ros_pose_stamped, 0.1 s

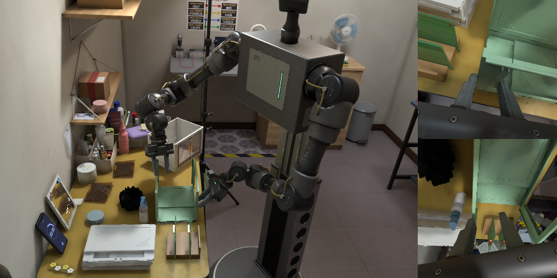R 442 -224 191, 8 36 -93, -99 10 -5, 38. L 340 -70 104, 63 -30 -72, -43 -90 0, 34. Base. Camera 993 959 1091, -48 -73 -49, -85 52 5
right_pose: {position: {x: 0.4425, y: -0.2236, z: 0.1909}, orientation: {x: -0.661, y: 0.727, z: 0.107, w: 0.153}}
right_gripper: {position: 0.0383}
left_pose: {position: {x: 0.3404, y: -0.0698, z: 0.1038}, orientation: {x: 0.904, y: -0.206, z: 0.366, w: 0.083}}
left_gripper: {position: 0.0343}
base: {forward: 0.0000, left: 0.0000, turn_left: 0.000}

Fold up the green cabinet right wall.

right_pose: {position: {x: 0.4311, y: -0.2183, z: 0.1910}, orientation: {x: -0.723, y: 0.672, z: 0.098, w: 0.124}}
right_gripper: {position: 0.0433}
left_pose: {position: {x: 0.3404, y: -0.0698, z: 0.1037}, orientation: {x: 0.904, y: -0.206, z: 0.366, w: 0.083}}
left_gripper: {position: 0.0245}
